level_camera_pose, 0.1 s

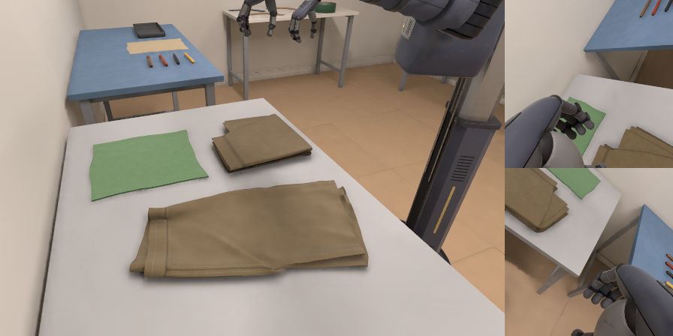R 210 293 1364, 17 98 6, -92 17 -35, 43, tips 15 17 124, 21 76 125, 4 76 125, -12 76 121, -27 78 109. L 18 202 1014, 0 100 0, 98 0 -21, 47, tips 15 -15 125, 21 -78 126, 4 -78 125, -13 -78 121, -28 -80 109. Base. Camera 534, 0 56 83, 100 0 0
R552573591517598506408517465043t500500500i500500500m500500500r500500500l500500500 L505550504500600500598500479047t500500500i500500500m500500500r500500500l500500500 B500500500

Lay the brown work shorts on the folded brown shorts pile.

R553573590516598506408518465043t500499500l499500501 L505550503500600500598500479047l500501500 B500500546
